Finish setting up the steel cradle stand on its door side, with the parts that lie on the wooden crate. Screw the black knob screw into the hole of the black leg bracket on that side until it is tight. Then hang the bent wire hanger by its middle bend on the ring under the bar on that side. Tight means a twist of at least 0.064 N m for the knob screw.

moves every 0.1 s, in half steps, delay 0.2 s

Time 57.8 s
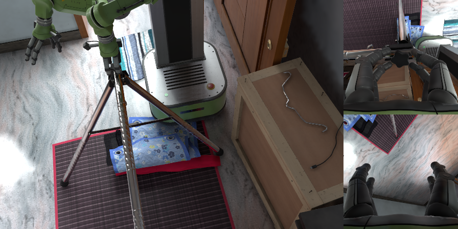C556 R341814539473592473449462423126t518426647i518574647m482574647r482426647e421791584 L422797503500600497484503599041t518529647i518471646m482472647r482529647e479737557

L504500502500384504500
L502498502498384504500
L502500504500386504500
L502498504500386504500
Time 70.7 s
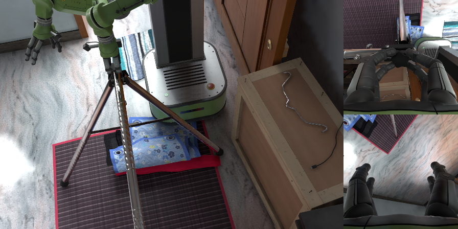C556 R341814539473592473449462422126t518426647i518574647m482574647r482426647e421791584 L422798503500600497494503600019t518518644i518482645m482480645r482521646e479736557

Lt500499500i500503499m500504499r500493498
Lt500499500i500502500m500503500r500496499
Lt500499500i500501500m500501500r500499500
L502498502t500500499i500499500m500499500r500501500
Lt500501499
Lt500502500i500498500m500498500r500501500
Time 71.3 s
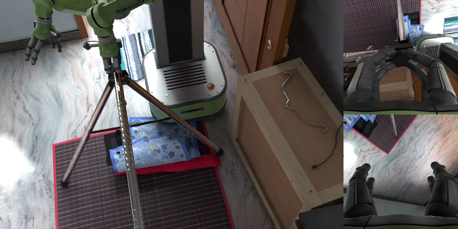C556 R341814539473592473449462423126t518426647i518574647m482574647r482426647e421791584 L422798503501600497495503600021t519519645i518482645m482479646r482522646e479736557

Lt500503500i500497500m500497500r500502500
Lt500506501i500493500m500494500r500504500
Lt500507501i500493501r500505500
Lr500503500
Lt500503501i500497501m500498501
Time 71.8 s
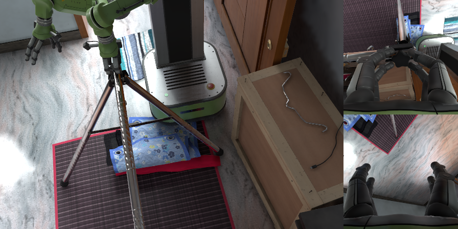C556 R341814539473592473449462422126t518426647i518574647m482574647r482426647e421791584 L422798503501600497495503600029t519523645i518478645m482476646r482525647e479736557

L504498504500482502500
L504498504500440502500
L504498502500402502500i500499500
L502498502500388504500
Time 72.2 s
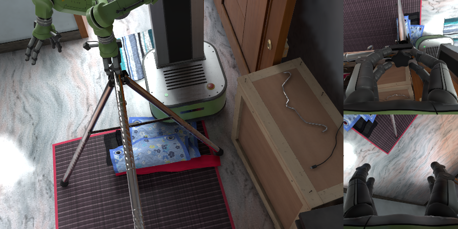C556 R341814539473592473449462423126t518426647i518574647m482574647r482426647e421791584 L422798503500600497484503599040t519528646i518473646m482471647r482528647e479738557

L502500502498386504500
L502500504498384504500
L502496504500384504500
L504498504500386504500
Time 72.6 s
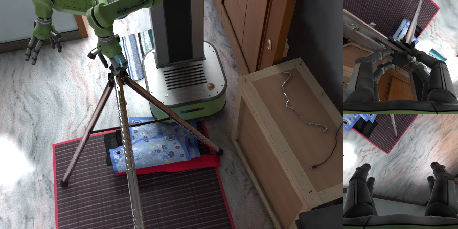C556 R341814539473592473449462423126t518426647i518574647m482574647r482426647e421791584 L422798503501600497423502564040t519528646i518472646m482471647r482528647e479743557

L502498502500386504500
L502500502500384502500
L502498502500384502500
L502498502498386504500
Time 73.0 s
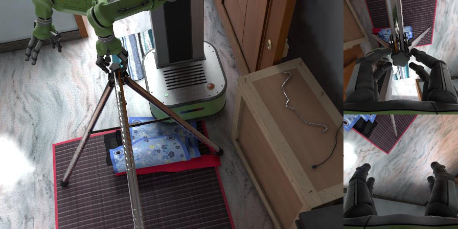C556 R341814539473592473449462423126t518426647i518574647m482574647r482426647e421791584 L422798503500600497401500485040t519528646i518472646m482471647r482528647e478748557

L502498504498386504500
L504498504500386504500
L502496502500386504500
L502498502500384504500
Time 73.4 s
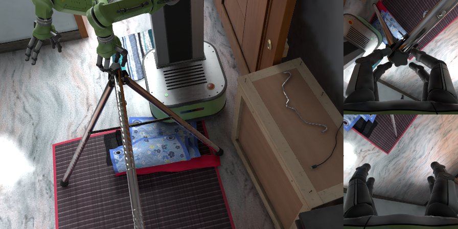C556 R341814539473592473449462423126t518426647i518574647m482574647r482426647e421791584 L422798503500600497456497410040t519528646i518472646m482471647r482528647e478752556

L502498504500384504500
L504498502500386502500
L504498502500386502500
L504498504500384504500
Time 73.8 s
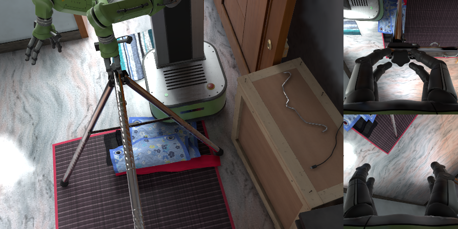C556 R341814539473592473449462422126t518426647i518574647m482574647r482426647e421791584 L422797503500600497538497408040t519528646i518472646m482471647r482528647e477754556

L502498504498384504500
L502498502498386504500
L502498502500386504500
L504498502500384504500
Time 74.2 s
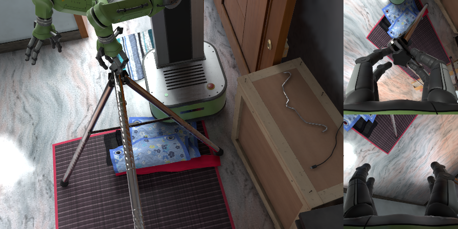C556 R341814539473592473449462423126t518426647i518574647m482574647r482426647e421791584 L422798503501600497595498468040t519528646i518472646m482471647r482528647e477755556

L504498502500384504500
L502498504500386504500
L502498504498386504500t500496500i500504500m500505500r500496500
L502498504498384504500t500490500i500510500m500510500r500490500
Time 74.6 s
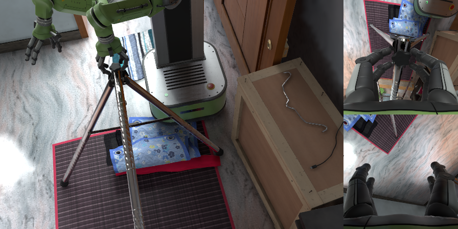C556 R341814539473592473449462423126t518426647i518574647m482574647r482426647e421791584 L422798503501600497587501550040t519528646i518472646m482471647r482528647e477755555

L504498502500420504500t500498500i500503500m500503500r500497500
L504498502500508500500t500495499i500508498m500508498r500492498
L502498502500582498500t500493497i500511496m500511496r500488496
L502498504500612496500t500494498i500509497m500509497r500490497
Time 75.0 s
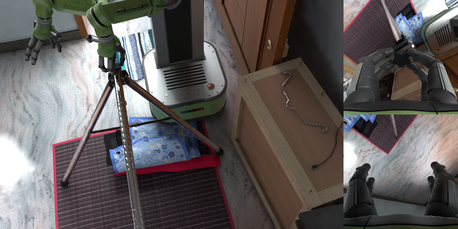C556 R341814539473592473449462423126t518426647i518574647m482574647r482426647e421791584 L422797503500600497539503592029t519523647i518478646m482478647r482523647e477755555

L502498502500616496500t500495499i500507498m500508498r500490497
L502498502500616496500t500494498i500508497m500508497r500488496
L502496502500616498500m500509497
L502498502500614498500m500508497
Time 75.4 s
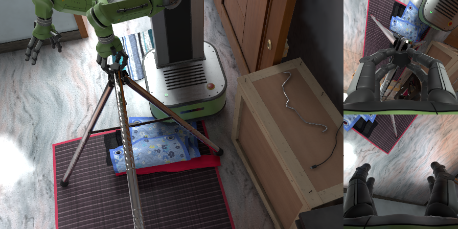C556 R341814539473592473449462423126t518426647i518574647m482574647r482426647e421791584 L422798503501600497589501545022t519520646i518482645m482482645r482521646e477755556

L502498502500614496500
L502496502500616496500i500508498
L502496504500616496500
L502496504500614496500
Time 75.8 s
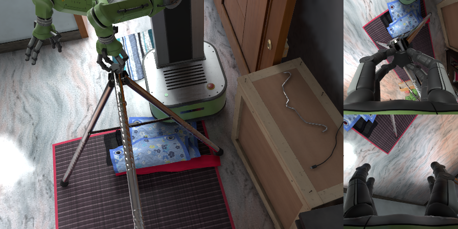C556 R341814538473592473449462422126t518426647i518574647m482574647r482426647e421791584 L422798503501600497589498453022t519520645i518482645m482482645r482521646e477754556

L500498504500616496500
L500496502500616498500
L500496504500616498500
L500498504500616496500
